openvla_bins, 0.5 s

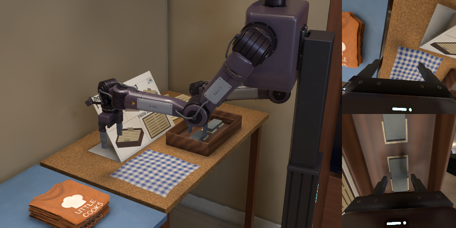R 120 81 2140, 0 91 41, 85 22 -49, 66. L -228 96 1820, 1 91 41, 38 -38 84, 110. Base. Camera 1002, 0 -91 -41

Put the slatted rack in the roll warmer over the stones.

125 70 172 128 137 132 137 128 128 128 128 128 128 255 128 128 128
